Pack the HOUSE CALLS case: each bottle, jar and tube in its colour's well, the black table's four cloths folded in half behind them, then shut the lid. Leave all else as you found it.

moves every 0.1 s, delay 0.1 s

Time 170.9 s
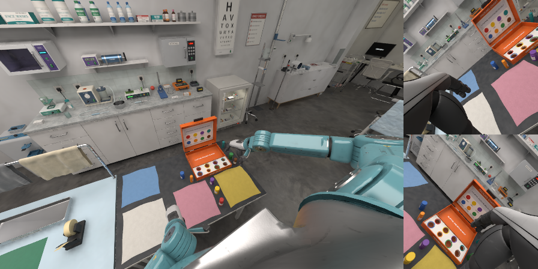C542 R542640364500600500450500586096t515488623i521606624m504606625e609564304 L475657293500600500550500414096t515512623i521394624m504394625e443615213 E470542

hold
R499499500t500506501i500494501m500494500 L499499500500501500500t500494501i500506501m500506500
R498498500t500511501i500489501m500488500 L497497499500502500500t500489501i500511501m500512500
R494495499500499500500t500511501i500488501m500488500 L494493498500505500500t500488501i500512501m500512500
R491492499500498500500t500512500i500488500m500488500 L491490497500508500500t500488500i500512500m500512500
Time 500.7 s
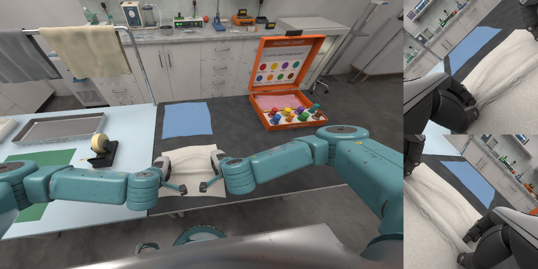C552 R514626306500600500486500599025t515529625i521560626m504577625e589573298 L467627300500600502515502401000t517454619i520440624m504443623e397573272 E492552

R501504496t500506499i500498499 L500505494t502484493m501506498
R501505495t500508499 L500505493i500519493
L501506493t502483492i500520492m501507497
R501504497 L501506493m500508497
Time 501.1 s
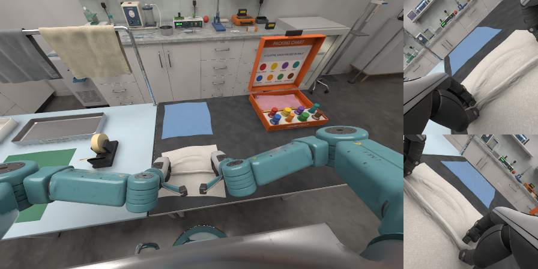C552 R514626305500600500486500599018t514535625i522558626m504577625e589573298 L467626299500600502515502401000t517454620i521439625m504443624e397573272 E492552

R501504498t501506498i499495499m500498500 L501505494i499521492
Rt502517493i499487495m500494499 Lt500482491
Rt504527488i498479492m500490498 Lt500482491
Rt504525488i498480491m500491498 Lt500481491m501506497
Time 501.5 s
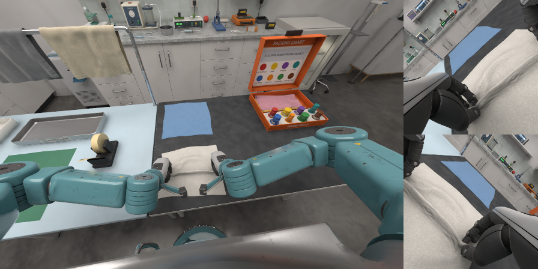C552 R514627304500600500486500599007t515542622i521556625m504573624e589573298 L467626298500600502515502401000t519454621i524441625m504445623e397573272 E492552

hold
Rt504523488i498479490m500497499 L502504496i495520492m501507497
Rt505519491i494482492m500497500
R500503498m500497499 Lt500481490i497522491
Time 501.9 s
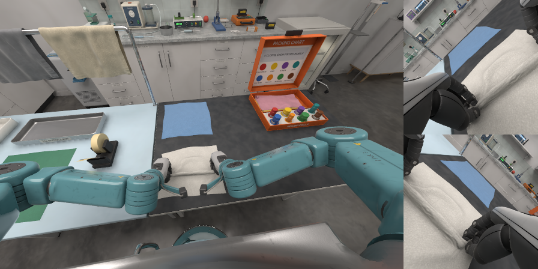C552 R514627304500600500486500599000t512550619i525553624m504566623e589573298 L467626298501600502515502401000t518454621i521440625m505446623e397573272 E492552

Ri495482492 L498505498
Rt507518491i496481491m500496499 Lt501480490
Ri496481491
Ri496480491 Lm500507497
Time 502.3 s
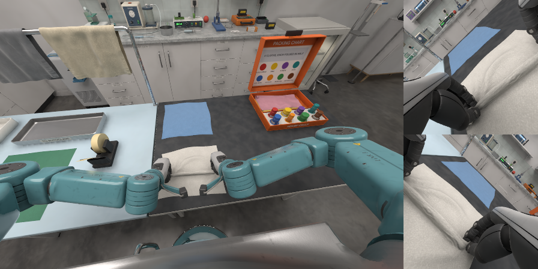C552 R513627304499600500485500599000t510551620i522553625m504566623e589574298 L467626298501600502515502401000t518454621i521441625m505446624e397574272 E492552

Rm501495499
hold
Rt509519490i497480490
R500500500500500500500 L500500500500500500500
Rm500495498
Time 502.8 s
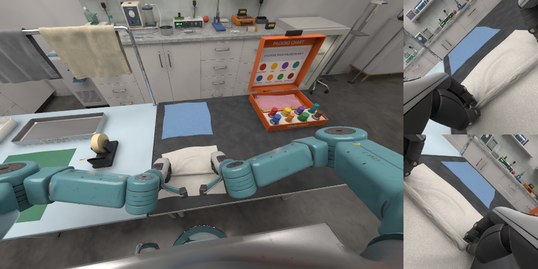C552 R514627304499600500486499599000t510550620i522552625m504565624e589574298 L467626298501600502515502401000t518454621i521441625m504447624e397574272 E492552

hold
Li498522491
hold
Rt508518491i497482491m500496498 Lt499480490i496520491m500505497
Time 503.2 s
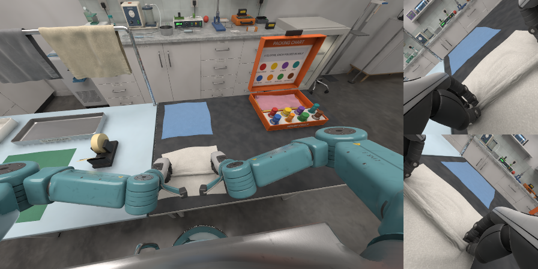C552 R513626304499600501486499599000t510550620i522551625m504565623e588574298 L467626298501600502515502401000t520455622i527443625m504447624e397574272 E492552

Rt507502498i498496497m500502500 Lt496495497i492507496m500494500
Rt505476504i499518501m500512501 Lt494519502i493489500m500479502
Rt506464505i500530501m500516502 Lt495533503i495476500m500476502
Rt507460504i499530500 Lt498534503i498475501m500481502
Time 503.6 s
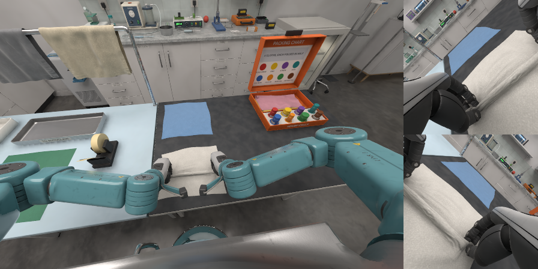C552 R513626304499600500485499599011t512540622i521560625m504572624e588574298 L467626298500600502515501401011t517463623i523440625m504435624e397574272 E492552

Rt502478501i499524499m500507501 Lt499519500i498483500m500486500
Rt500488499i499515498 Li499492499m500492500
Rt500494499 Lt500501500i499498500
Rt500499500
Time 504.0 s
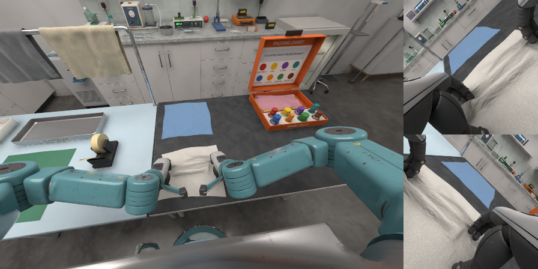C552 R513626304499600501485499599060t515510624i520587624m504582625e588574298 L467626298500600502515501401056t515489624i521417625m504418625e397574272 E492552

Rt500502500i501502500m500501500 Li500501500
R500501500 L500501500
R501503499t500506500i501496501m500499500 L500503498
R502504498t500509500i500492501m500497500 L500505496499500501500
R502504498t500509500i500492501 L500505495
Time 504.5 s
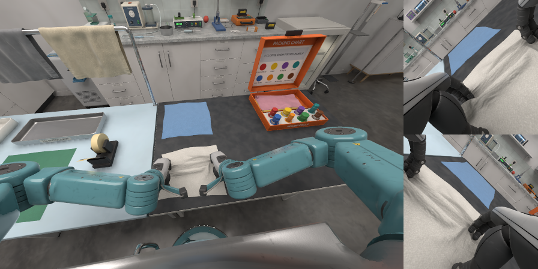C552 R513627304499600501485499599060t516510624i521588624m504582625e588574298 L467626298501600502515502401056t515489624i521418625m504417625e397574272 E492552

R502504498500500499500 L500505496
Rt500506500 L500505496m500501500
R501504498t499504500m500496500 L500505496501500500500t500504500
R501504499501500500500t499503500 L501505495t500505500m500502500
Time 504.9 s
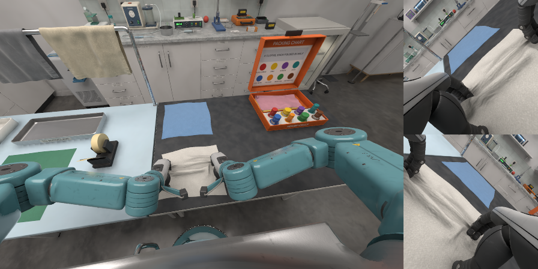C552 R514626303500600501485499599053t516514624i521580625m504582625e589574298 L467627297500600501515501401053t515485624i521418625m504416625e398574272 E492552

R501504499t499502500i500501500 Lt500507500m500502500
Rm500497500 Lm500502500
Rm500498500 L500504498t500510500
R501501501 L500501499t500511501
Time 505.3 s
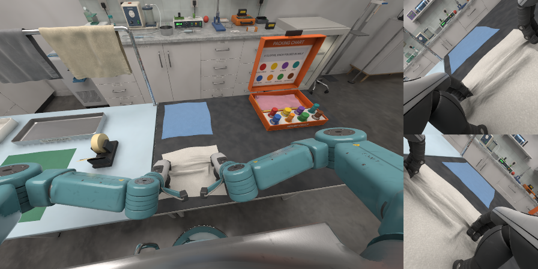C552 R514626303499600501485499599050t516515624i521581625m504579626e589574298 L467626296500600502515502401051t515484624i521418625m504417625e398575272 E492552

R501498503 L500498500t500512501
R500496505 L500496502
R500495506500500500500t499499500i500499500m500502500 L499495505
R499497506t500496500i500501500m500505500 L499497506500500500500t500494500i500503500m500501500
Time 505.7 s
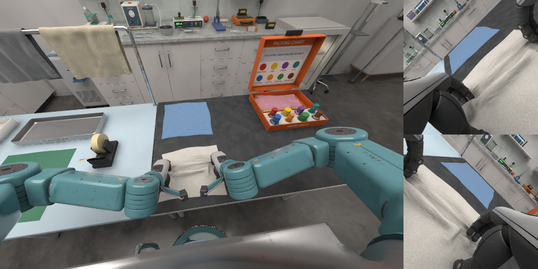C552 R514625304500600501485499599049t515516624i521581625m504578626e589574298 L467625296500600502515502401061t515495625i521418625m504419625e398574272 E492552

R499499505499500500500m500504500 L499500505499500500500t500500499i500500501m500499500
R499500504499500500500t500497500 L499500505t500495500i500499500
R500500504i500501500 L499500504i500498500
R500501503 L500500503
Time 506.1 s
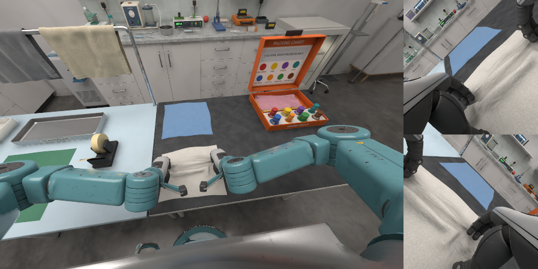C552 R514625306500600500485500599055t515512624i521582625m504582626e589573298 L467625299500600501515501401058t515492624i521418625m504418625e397573272 E492552

R500501502 Lt500498500
L500500501
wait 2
R500499501t500502500i500499500m500499500 Lt500499500i500501500m500501500
Rt500505500i500495500m500495500 L500499501499500500500t500495500i500505500m500505500
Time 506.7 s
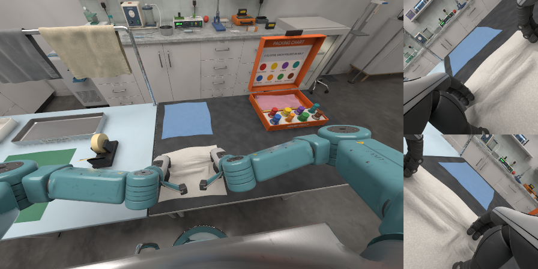C552 R514625307500600500485500599055t515512624i521582625m504582626e589572298 L467625299500600501515501401056t515489624i521418625m504418625e397573272 E492552

R499497502499500500500t500505500 L500497502
R499496502t500505500i500495500m500495500 L500496503t500495500i500505500m500505500
R499496504t500504500i500496500m500496500 L500497504t500496500i500505500m500505500
R499497505i500498500m500499500 L499497506t500496500
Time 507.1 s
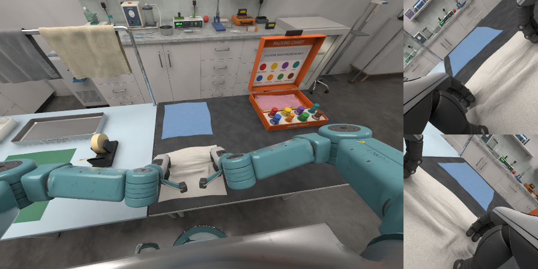C552 R513624307500600499485501599046t515516624i521577625m504577626e589572299 L467624300500600500515500401047t515484625i521423625m504423625e397572273 E492552

R500498507t500511498i500493499m500496499 L499498508t500494499i500504499
R499499507t500501500i500499500m500499500 L499499508t500499500i500501500e499493503
R499500505t500507499i500495499m500496499 L499500506t500496500i500503500m500502500e499494503
R499501503t500496501i500502500m500501500 L499501504t500501500i500499500m500499500e499498501
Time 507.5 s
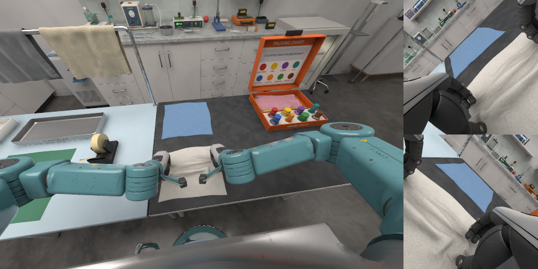C552 R513623310500600499485501599034t515524624i521572625m504573625e589571299 L466623303500600500515500401037t516479624i521427625m504426625e397571274 E492552

R500504501m500501500 L499505502i500499500m500499500
R500507500i500503501 L500507500
R501507498 L501507498
R500505497 L501505497
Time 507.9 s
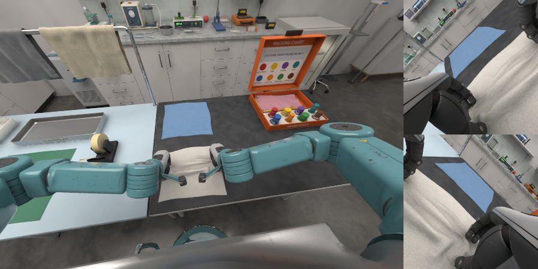C552 R513624311500600499485501599038t515521624i521573625m504574625e589571299 L466625304500600500515500401039t515480624i521427625m504426625e397571273 E492552

R500503498
R500502499e498498502 L500502499
L500502499499501500500
L500501499
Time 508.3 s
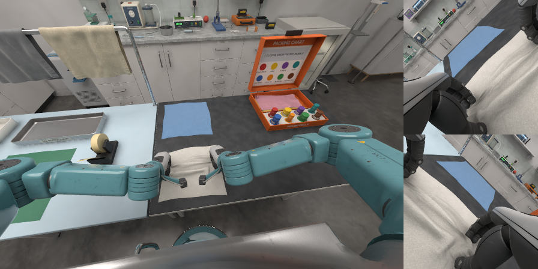C552 R513626310500600499485501599039t515520624i521574626m504574625e589571299 L466626303500600500515500401039t515480624i521426625m504426625e397572273 E492552

L500500500500500500500
L500500500
hold
R500501500 L500501500
R500503500 L500503500
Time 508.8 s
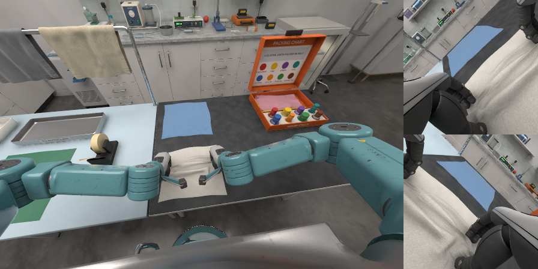C552 R513626310500600499485501599039t515520624i521574626m504574625e589571299 L466626303500600500514500401039t515480624i521426625m504426625e397572273 E492552

R500504500 L500504500
R500504499 L500504500
hold
R500504500499500499500
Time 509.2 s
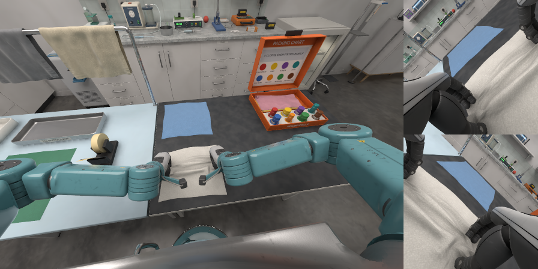C552 R513626310499600500485500599039t515520624i521574626m504574625e589571299 L466626303500600500514500401039t515481624i521427625m504426625e397572273 E492552

Lm500500501
Lt500499501i501499501
hold
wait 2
Rm500500501
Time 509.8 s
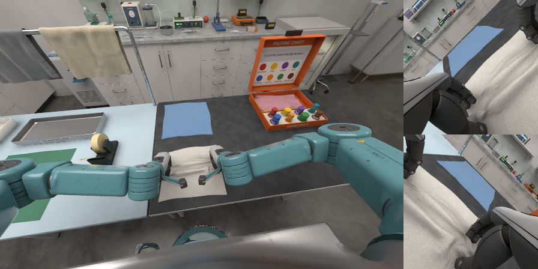C552 R513626310500600500485500599039t515520624i521573625m504574625e589571299 L466626304500600500514500401039t515480625i521427626m504426625e397572273 E492552

Lt499499499
R501502499 L500503500499500500500i500498500
R501500499 L500501500
R501496500498500500500i501500500 L499497500498500500500m500499501
R501492502497501500500 L499492501497500500500t500501500
R499490506496501499500 L499490505495500499500i500500499
R498490510494500499500i499500500 L499490508494500499500i500501500m500500499
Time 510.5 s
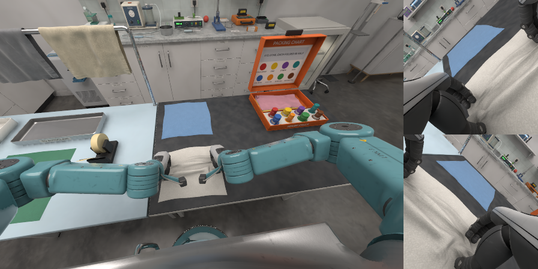C552 R513625310500600497486503599039t515520624i522574626m504574626e589570299 L466625303500600498515498401039t514479624i521425626m504426626e396571273 E492552

R497492515493500499500m500500499 L498492513493500499500m500501499
R498495519493500499500 L498494517493500499500t501500500
R497497521493500499500 L498498518493500499500
R497500521494500499500e497491505 L498501518494500499500
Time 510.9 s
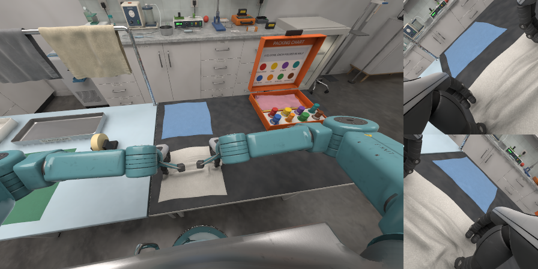C552 R512621315502599488486512598039t515520624i521574626m504574625e589567301 L465621308501599488515488402039t515480624i521426626m504426625e396567275 E492552

R497504520495500500500e496493504 L497504516495500499500
R498506517496500500500 L498505514496500499500
R498507511497500500500 L498507510
R499508506 L499508506499500500500
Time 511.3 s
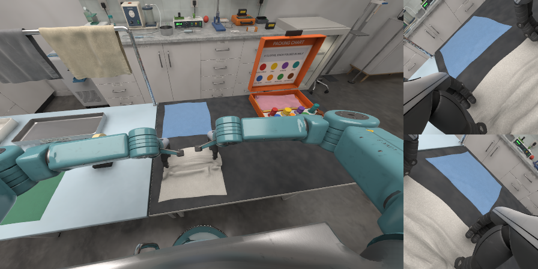C552 R511623324503598480486520597039t515520624i521574626m504574625e587564303 L464623315503598480514480403039t515480624i521426626m504426625e397566277 E492552

R500508502 L500508502
R501506501 L500506500
R500503500
L500503499
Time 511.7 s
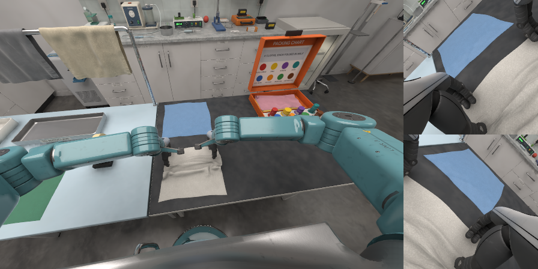C552 R511625325503598479486521597039t515520624i521573625m504574625e586565303 L464625316503598479514479403038t515480624i521427625m504426625e397567277 E492552

hold
Ri501501500
Li500498500m500499500
Ri501502500
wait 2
Rm500500501 Li500498500
hold
Li501497501
Lm500499501
Ri500502501
Rm499501500
R500503500 L500503500
R500503501i500503501 L500503501
R500503503 L499502503m500498500
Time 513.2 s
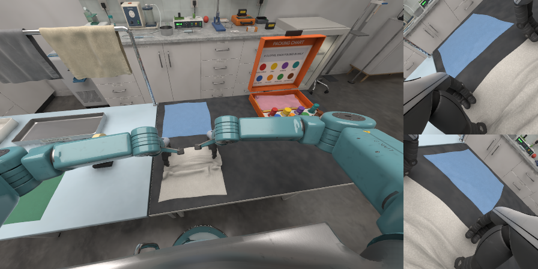C552 R511625326503598480486521597039t515520624i521573625m504574625e586566303 L464625317503598480514479403038t515480624i521427625m504427625e397567277 E492552

R500502504 L499503505
R500503506 L498503509i500495500
R500503509i501506500m501501501 L498503511i500493501
R500503511i501508500 L498503512i500492501
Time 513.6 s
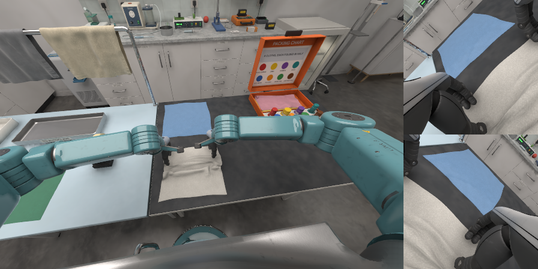C552 R511625327503598479486521597037t515520624i521570625m503573625e586566304 L464625319503598479514479403036t515480624i521430625m504427625e398567277 E492552

R500503510i501509501 L497504513i500491501
R500503510i501509501m500504501 L497504513m499496501
R500504511i501510501 L496504513i500489502
R499504511m500505501 L496504513i501488502m500495502
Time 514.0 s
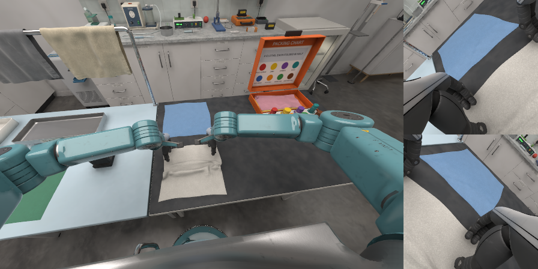C552 R511626330503598479486521597036t515520625i521571625m504571625e585565304 L463626323503598479514479403035t515480624i521431624m504428624e399566278 E492552

R500504511i500511501m500506501 L496504514i501487502m500494502
R500504511i500512502 L496505514i501486501
R500504512i500513502m500507502 L496505514i500485501m500493502
R500504511i500513501 L496505512i500484501
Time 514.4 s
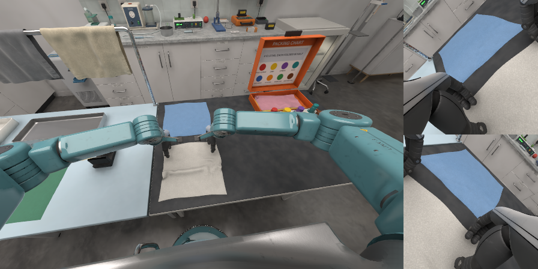C552 R510626334503598479486521597036t515520625i521570625m504572624e584565305 L462626328503598479514479403035t515480624i521431625m504428625e400566279 E492552

R500504509i500514501 L496504511499500500500i500484501m500492502
R501504507m500506502 L497504509i501484501
R501504506i501514501m499507502 L497505506i501484501m500492502
L498505504500499500500
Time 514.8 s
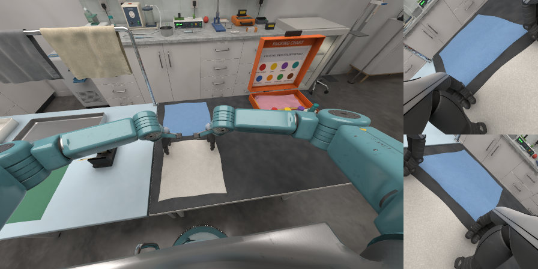C552 R510625336503598479486521597038t515520625i521572625m504573625e583565305 L462625331503598479513478403038t515480624i521427625m504427625e400566280 E492552

hold
Li501485502
R501505503499500499500 Lm499493502
hold
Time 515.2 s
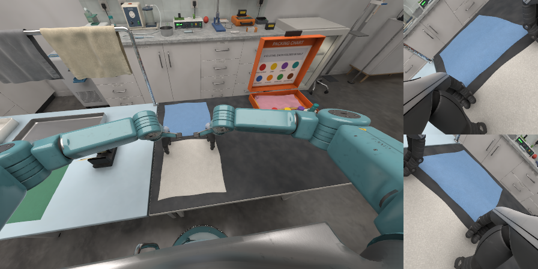C552 R510625337503598479486521597039t515520625i521574625m504574625e583565305 L462625331503598479514479403039t515480624i521427626m504426625e400566280 E492552

Rm500506501
hold
R501503503 L498505503i501485500
R501501503i501511501 L498503503m500495501
R501498503500500500500 L498500502i501485500
R501495501 L498497501m500496501
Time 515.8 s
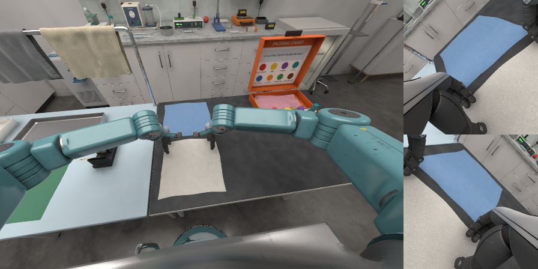C552 R510625337503598479486521597043t515520624i521578626m504577626e583564305 L462625331503598479514479403042t515480624i521423626m504423626e400565280 E492552

R501493496501500500500i501505500m501500500 L499495496500499500500i500491500m500499500
R501493490502500500500i500496500m500496499 L501493489501499501500i500498500m500503499
R502494484i499491499m500495499 L503494483502500501500i499510500m500505499
R502497480501500500500i499491499 L503496479i500513499m500504499
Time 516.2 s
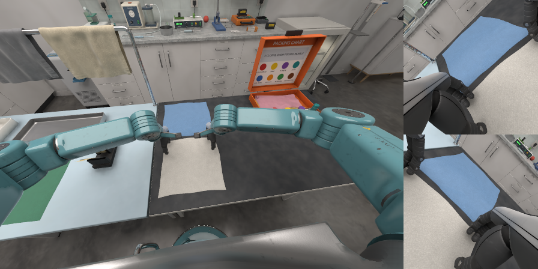C552 R510622334503598481486519597045t515520624i522582626m504577626e585564305 L462622328503598480515480403047t515480624i522413626m504423626e399565279 E492552

R502498479502500500500 L503498479501500500500
R502500479i500497500m500499500 L503500479501500500500i500505499
R503502479501500500500 L504501479502500500500m500501500
R503503479501500500500e504503497 L503503479e497503496
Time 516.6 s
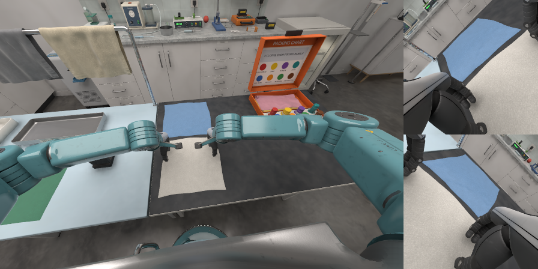C552 R511621325503599483486517597040t515520625i521574625m504574625e587565303 L463622319503598483515482403040t515480624i521426625m504426625e397566277 E492552

R502504481502500500500e503503498 L502505482501500501500e498503497
R502506485502500500500 L502506485502500501500e499504497
R501508490 L502508489
R501509494 L501509494
